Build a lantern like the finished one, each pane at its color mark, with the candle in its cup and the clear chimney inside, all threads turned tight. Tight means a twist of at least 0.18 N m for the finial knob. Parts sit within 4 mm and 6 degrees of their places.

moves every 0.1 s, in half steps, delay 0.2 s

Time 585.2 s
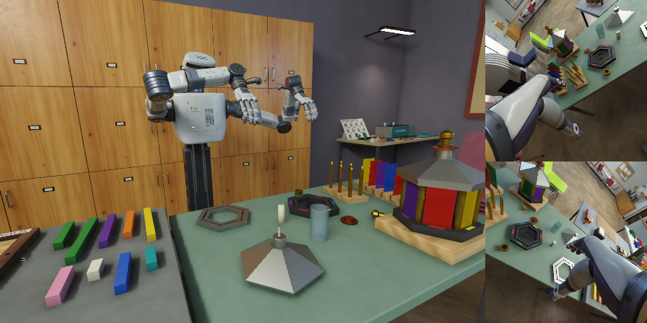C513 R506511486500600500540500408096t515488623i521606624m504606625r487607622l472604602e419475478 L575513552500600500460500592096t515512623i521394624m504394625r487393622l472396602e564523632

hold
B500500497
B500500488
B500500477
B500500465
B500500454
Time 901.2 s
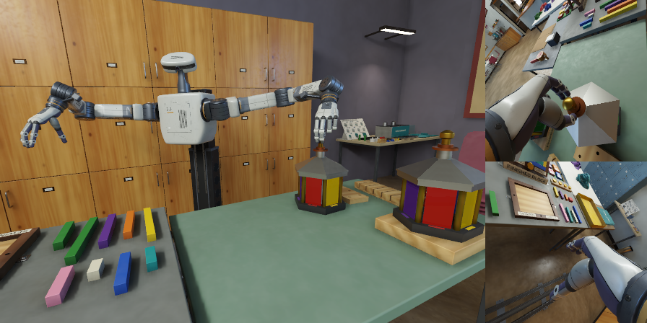C513 R307524472500600500465500406096t515488623i521606624m504606625r487607622l472604602e282492570 L572529466500600500544500590036t516479624i523428625m506428625r490460566l478461560e554485560

Li500504500m500505500
Lt500496500i500504500m500505500
Lt500496500i500499500m501500500
Lt500496500m500499500
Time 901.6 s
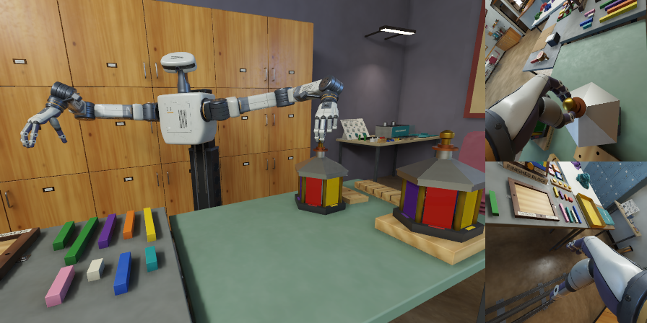C513 R307524472500600500465500406096t515488623i521606624m504606625r487607622l472604602e282492570 L572529466500600499544500590028t515475624i523432625m506433625r490460566l478461560e554485560

Lt500496500
Lt500496500
Lt500498500
Lt501491497i500504499m500506498r500500499l501500499
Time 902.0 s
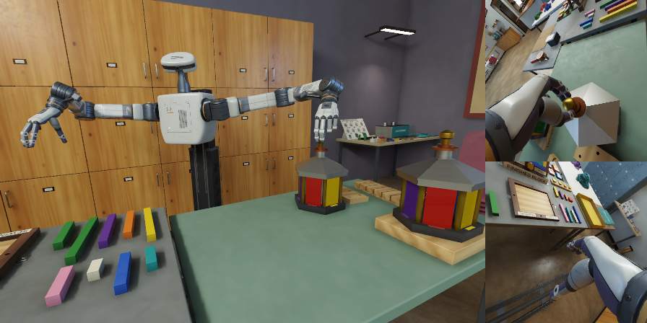C513 R307524472500600500465500406096t515488623i521606624m504606625r487607622l472604602e282492570 L572529466500600500544500590026t515471625i524430625m506431626r490460566l478461560e554485560

Lt501484494i499508498m500510496r500500497l501500497
Lt501486496m500509497
Lt501484495i499508499m500509497r500500497l501500497
Lt502481494i499509498m500511496r500500497l501499497
hold
Lt502480493i499509498r500500497l500500498
Lr500500497l500500498
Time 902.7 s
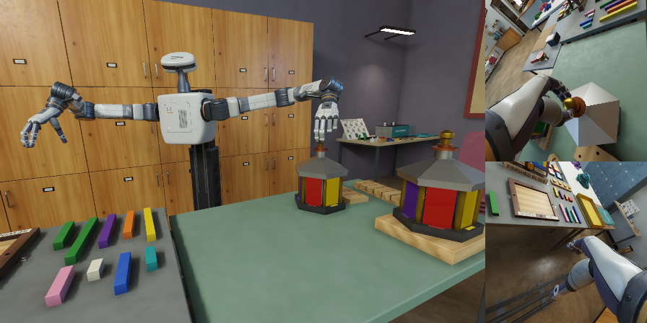C513 R307524472500600500465500406096t515488623i521606624m504606625r487607622l472604602e282492570 L572529466500600500544500590022t515469624i524432625m506433625r490460561l479461555e554485560

hold
hold
Lr500499498l500499498
L499498501501518499500
L499500501501546499500
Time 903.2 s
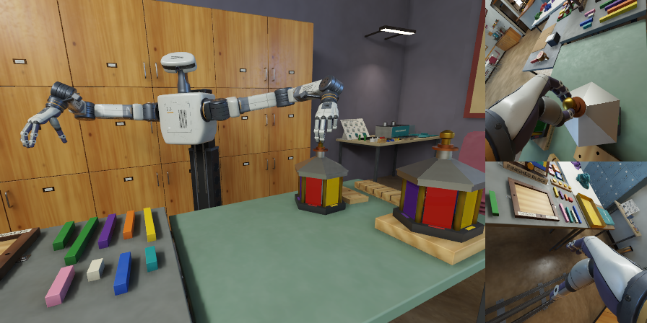C513 R307524472500600500465500406096t515488623i521606624m504606625r487607622l472604602e282492570 L572529466500600499544500590022t515469624i524432625m506433625r491460558l479460553e554485560

L499500499500570500500t501480493r499499499l500499499
L500500497500580500500t500477492i498511497m499512496
L500502497500582500500t498474490i498513496m499512495r499498499
L500502500500582500500t497472489i499515496m500513495
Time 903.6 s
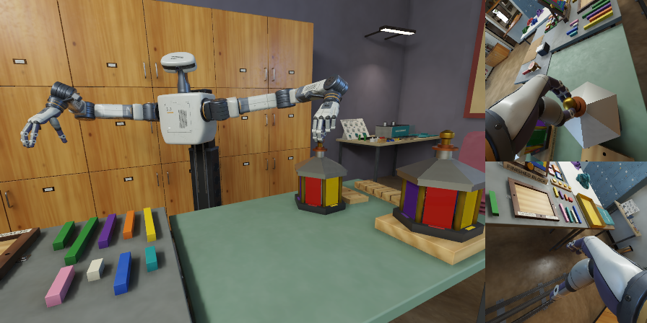C513 R307523472500600500465500406096t515488623i521606624m504606625r487607622l472604602e282492570 L572529466500600500570500571022t519469624i524431625m506434625r490459556l478459551e554488549

L499502501501566501500
L499502501503538500500t495472489
Lt493472488r500499500
hold
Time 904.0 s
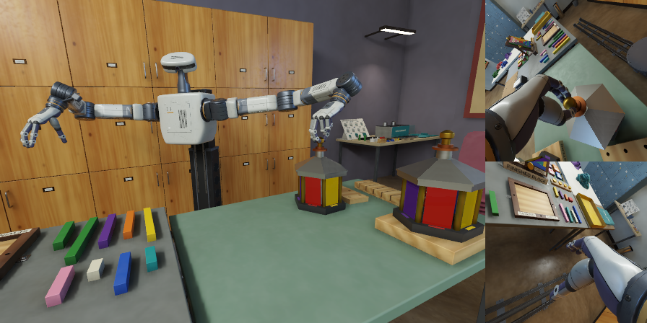C513 R307524472500600500465500406096t515488623i521606624m504606625r487607622l472604602e282492570 L572529465500600499594501534021t521469624i524431625m505436625r490458556l478459551e553491536

hold
Lt491473488i498516495m500511495
Lt494479493i499512497m500509497
Lt497493498i500504499m500503499
Lt500501500i500499500m500499500
Lt500503500i500497500m500497500
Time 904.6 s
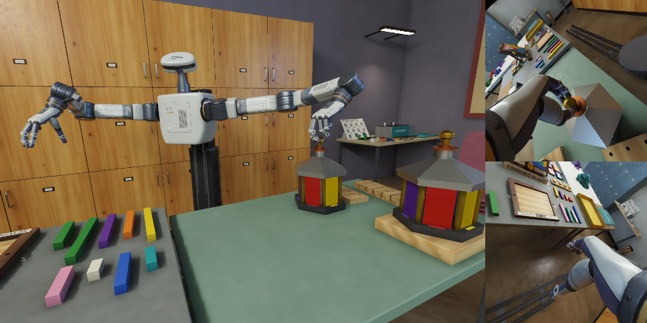C513 R307524472500600500465500406096t515488623i521606624m504606625r487607622l472604602e282492570 L572529466500600500596500529021t521469624i523431625m505436625r490457556l478459551e552492534

Lt500505500i500495500m500495500
Lt496508500i500495500m501493500r500502503l500500503
Lt495507500i500499500m501494500r500501503l500501503
Lt495504500i500502500m501497500r500502506l501502506
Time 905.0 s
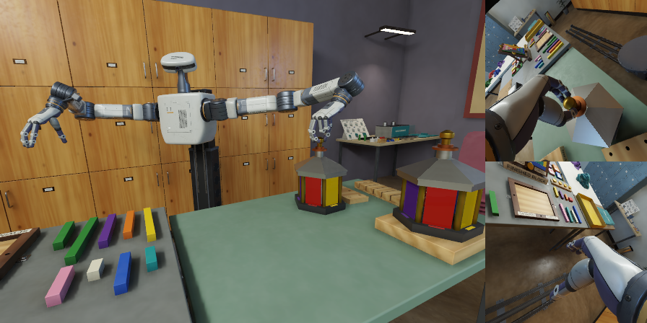C513 R307524472500600500465500406096t515488623i521606624m504606625r487607622l472604602e282492570 L572529466500600500596500528029t522473624i524426625m505431625r490457556l478459551e552492534

L500500500499492499500i500503500l500501503
L500498500499454499500t498500500
L500496500500412500500r500500502l500500502
L500496503500384500500t499500500r500500502
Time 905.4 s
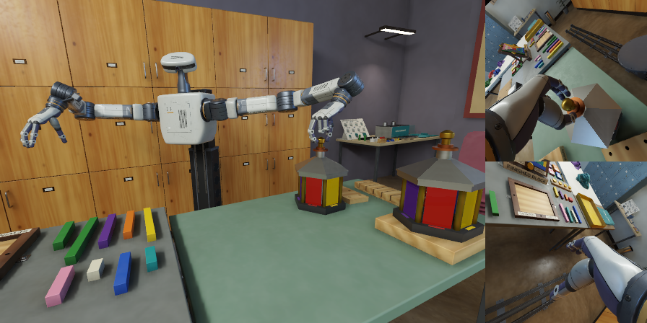C513 R307524472500600500465500406096t515488623i521606624m504606625r487607622l472604602e282492570 L572529465500600500595500532036t516478624i524427625m506427625r490459562l478460556e553491538

L500498503499376501500r500500502
L499500501497378500500r500500502l501500502e487442614
L497500500497384500500
L496500498497394500500
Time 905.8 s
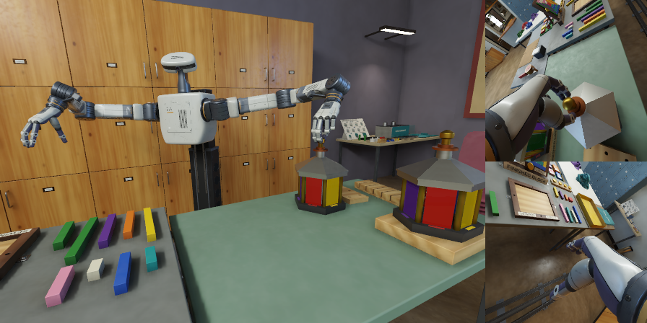C513 R307523472500600500465500406096t515488623i521606624m504606625r487607622l472604602e282492570 L572529466500600501547499588036t515478624i524428625m506427625r490459564l478460558e553483561

L497498500497404500500
L499498499497412500500e455380492
L499500499499416501500r500501501l500501500
L497502497499416501500
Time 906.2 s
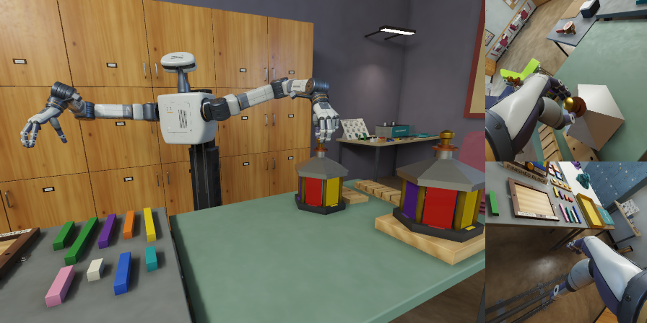C513 R307523472500600500465500406096t515488623i521606624m504606625r487607622l472604602e282492570 L572529466501600501481499598036t515478624i524428625m506427625r490459565l479460559e547464567

L497502497499416501500
L499502499500412500500e442418418
L500500500500408500500e466458429
L501500499500400500500
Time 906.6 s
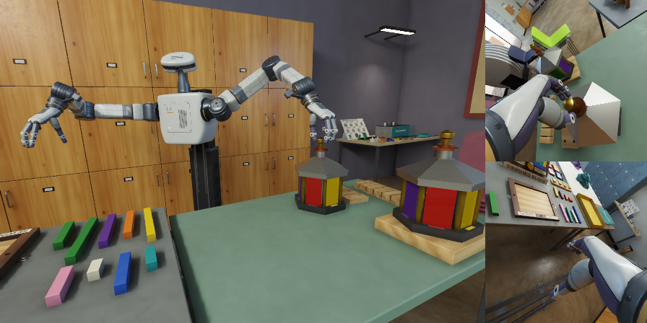C513 R307524472500600500465500406096t515488623i521606624m504606625r487607622l472604602e282492570 L572529466500600500432500573036t515478624i524428625m506427625r490460566l479461559e535443554

L501500499499388501500
L501502499500380500500
L500502497500376500500
L499502499500374500500e485526393
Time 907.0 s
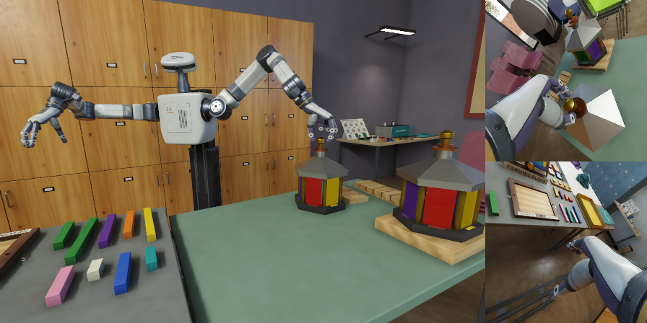C513 R307523472500600500465500406096t515488623i521606624m504606625r487607622l472604602e282492570 L572529466500600500401500514036t515478624i524428625m506427625r490460566l479461559e531440538

L500500500500374500500
L501500501501374501500
L501502501500376503500e493556412
L503502500500394503500
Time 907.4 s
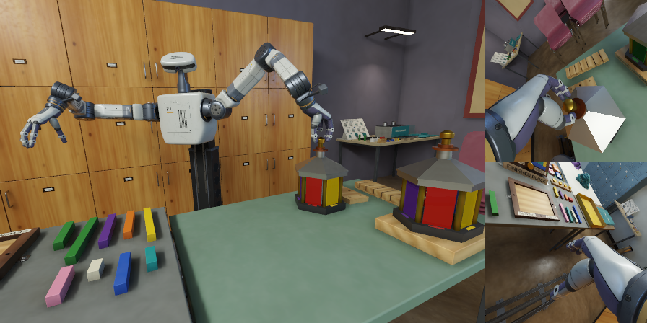C513 R307524472500600500465500406096t515488623i521606624m504606625r487607622l472604602e282492570 L572529465501600500423501436036t515478624i524428625m506427625r490460566l479461559e529447519

L501500499500436500500
L500500500
hold
hold
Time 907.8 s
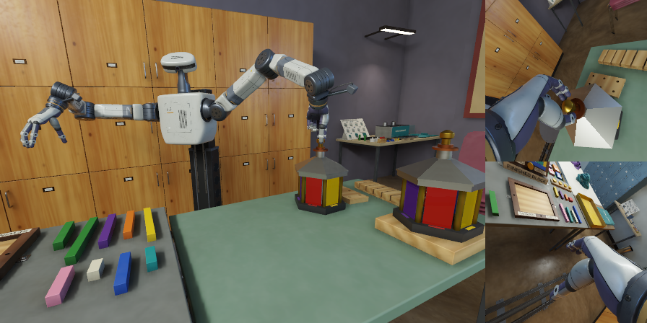C513 R307524472500600500465500406096t515488623i521606624m504606625r487607622l472604602e282493570 L572529465500600500472500404036t515478624i524428625m506427625r490460566l479461559e528454509

L499500499t500497500i500504500m500503500
Lt500496500i500505500m500504500
Lt500496500i500505500m500504500
Lt500497500i500505500m500504500
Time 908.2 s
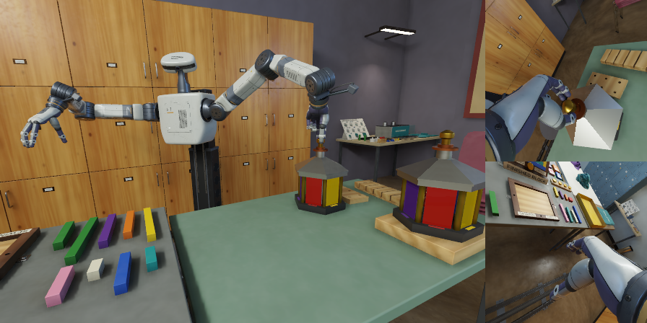C513 R307524472500600500465500406096t515488623i521606624m504606625r487607622l472604602e282493570 L572529465500600500472500404033t515477624i524429625m506429625r490460566l479461559e528454509

Lt500497500i500505500m500504500
L500500500500504500500t500502500i500505500m500504500
L500500500500526500500i500501500m500504500
L500500500500552500500m500504500
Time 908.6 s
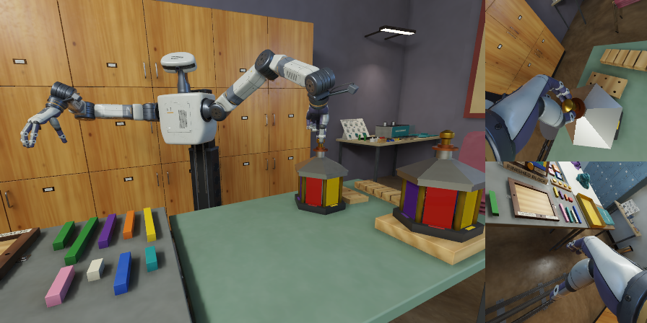C513 R307524472500600500465500406096t515488623i521606624m504606625r487607622l472604602e282493570 L572529465500600500472500404025t515475624i524435626m506434625r490460566l479461559e528454510

L500500500500568500500t500488498i499506498m500503499r500499499e494460535
L499500499500568500500t501477494i498512497m500507497r500500497l501499498
L499502499500544500500t501476493i498512496m500508496
L500500500500520500500i498514495m500509496r500500497l501499497
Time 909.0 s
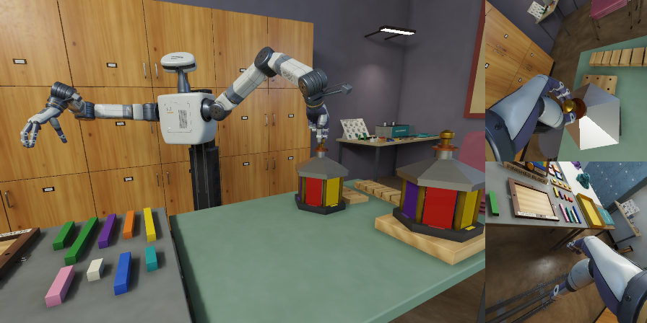C513 R307523472500600500465500406096t515488623i521606624m504606625r487607622l472604602e282492570 L572529465500600500442500419024t516475624i524436626m506437625r490460566l479461559e528447515

Lt500476492i498516495m500510496r500500497
Lt499473490i498518494m500511495r500500497l500500498
Lt500470489i498519494m500511495r500500497l500500498
Lt499470489r500500497l500500498
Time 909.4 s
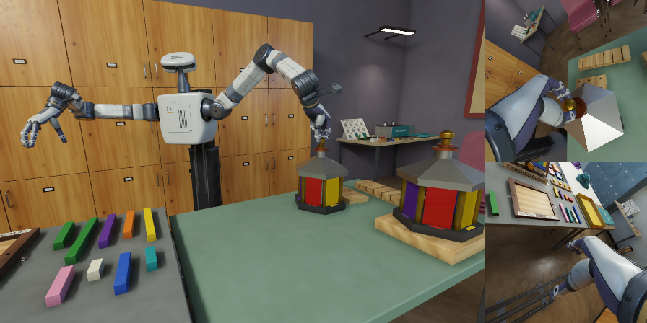C513 R307524472500600500465500406096t515488623i521606624m504606625r487607622l472604602e282492570 L572529465500600500431500428022t518473624i524436626m506438624r490460562l479460556e528446517

L500500500500514500500l500499498
L499500499500542500500r500499497l500499498
L497500500500550500500
L499500501500532500500i496518493l500499498
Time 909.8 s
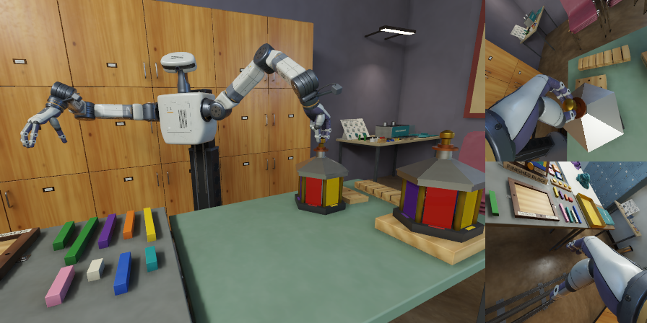C513 R307524472500600500465500406096t515488623i521606624m504606625r487607622l472604602e282492570 L572529465500600500429500429021t518473624i525437626m506438624r490460559l479460554e528446518

hold
Lt493471489r500499499
L500500497500502500500
Lt496478493i497514495m500507497
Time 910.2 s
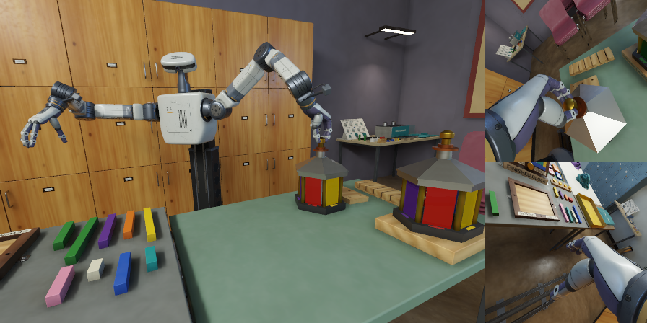C513 R307523472500600500465500406096t515488623i521606624m504606625r487607622l472604602e282492570 L571529465500600500416500446020t522473624i525436626m506439624r490459557l478458551e528443522

Lt498492498i499505499m500502499
Lt500501500i500499500m500499500r500501501
Lt500503500i500497500m500497500
Lt499505500i500495500m500495500
Lt496510500i500488499m500487500r500500502l500502504
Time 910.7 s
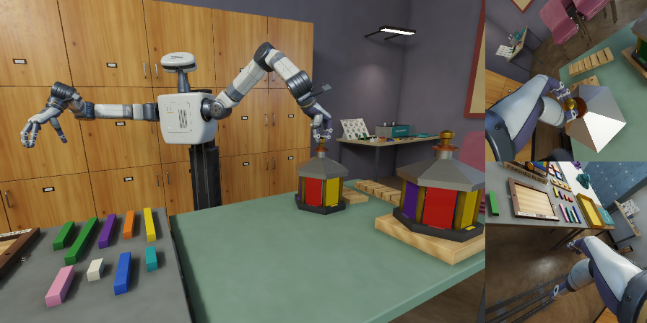C513 R307524472500600500465500406096t515488623i521606624m504606625r487607622l472604602e282492570 L571529465500600500416500446023t522474624i525434626m506438624r490459557l478458551e528443522

Lt495507500i500491499m500485500r499499505l500501503
Lt495504500i499495499m500490501r500500505l501503504
Lt496500500m500498501l501501505
Lr500500502
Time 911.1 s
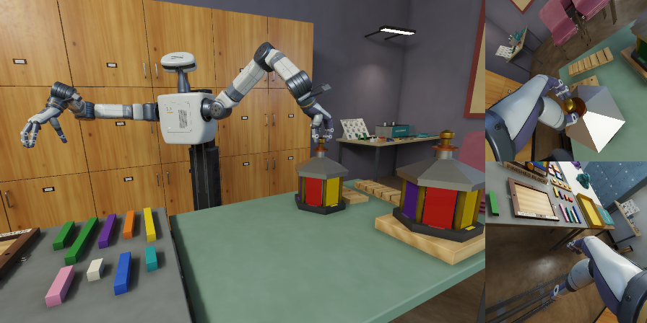C513 R307524472500600500465500406096t515488623i521606624m504606625r487607622l472604602e282492570 L571529465500600500415500447044t518483624i524424625m506424624r490459560l478460554e528443522

Lr500500502
hold
Lr500500502l500500501
hold
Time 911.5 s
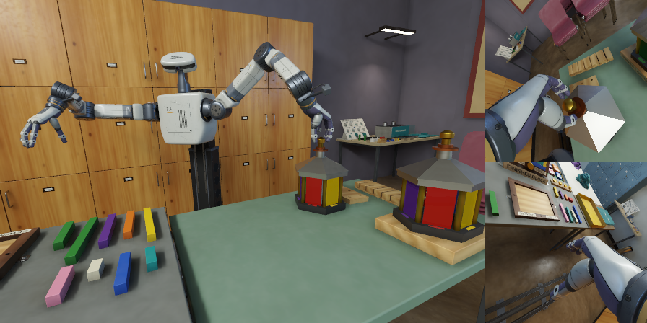C513 R307524472500600500465500406096t515488623i521606624m504606625r487607622l472604602e282492570 L571529465500600500415500447043t515482624i523424625m506424625r490459565l479461559e528443522

hold
Lr500501501
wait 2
L500470500
L497442500500502500500
L478438490500512500500e494480527
L459458481500524500500e500488524
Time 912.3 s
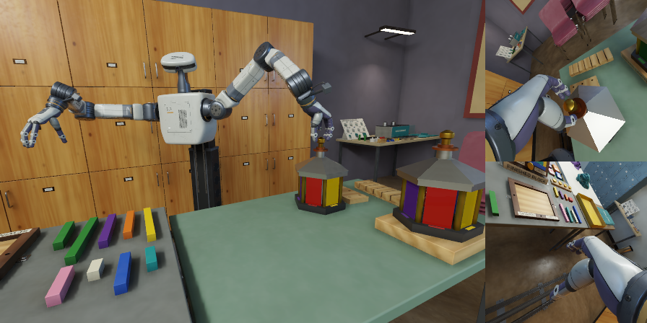C513 R307524472500600500465500406096t515488623i521606624m504606625r487607622l472604602e282492570 L571524465500600500415500447043t515482624i523424625m506424625r490460566l479461560e527442524

L442484471500534500500e505496520
L435500467500538500500e512506516
L430508464500540500500e512508511
L428510465500540500500
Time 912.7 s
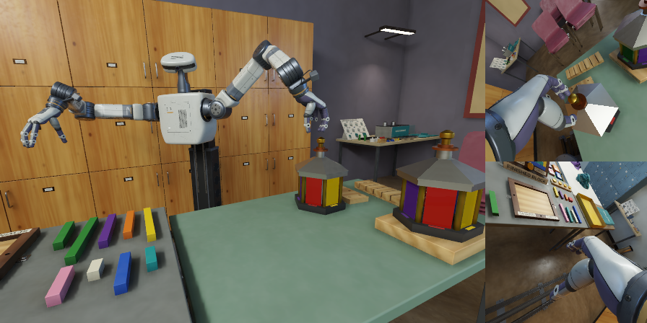C513 R307524472500600500465500406096t515488623i521606624m504606625r487607622l472604602e282492570 L563519461500600500408500462043t515482624i523424625m506424625r490460566l479461560e527440527

L428510465499542501500
L428510465499542501500
L430510464500542500500
L430512464500542500500
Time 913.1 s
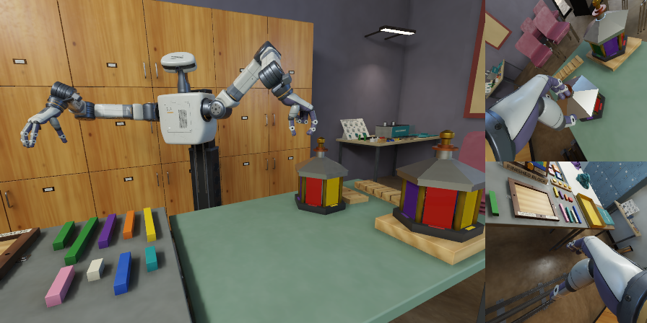C513 R307524472500600500465500406096t515488623i521606624m504606625r487607622l472604602e282492570 L548521453500600500400500492043t515482624i523424625m506424625r490460566l479461560e528441528

L428512465500540500500
L428510465499540501500
L428508465499540501500e492500485
L430510466500542500500e492500483
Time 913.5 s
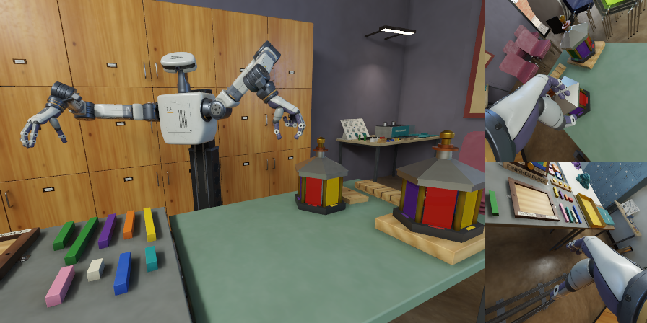C513 R307524472500600500465500406096t515488623i521606624m504606625r487607622l472604602e282492570 L534523446501600500402501519043t515482624i523424625m506424625r490460566l479461560e527441525

L430510466500542500500e493502480
L430510466500540500500e495506480
L437508468499536501500e494508481
L446508473499532501500e495506483
